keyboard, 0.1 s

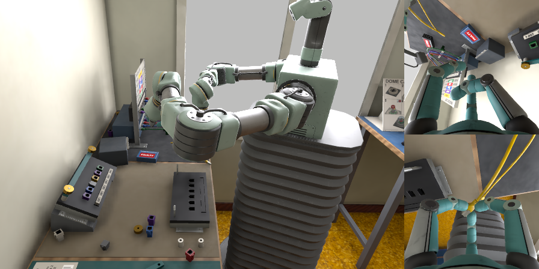R 16 594 982, 0 100 0, 64 0 77, 13, tips 0 -16 132, 12 7 132, -12 7 131. L -154 462 906, -28 81 52, -34 43 -84, 31, tips 0 -28 102, 18 -11 146, -18 -10 147. Base. Camera 697, 2 48 88, 100 -5 0

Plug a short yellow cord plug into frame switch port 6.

R> d3 r18 s1 x13
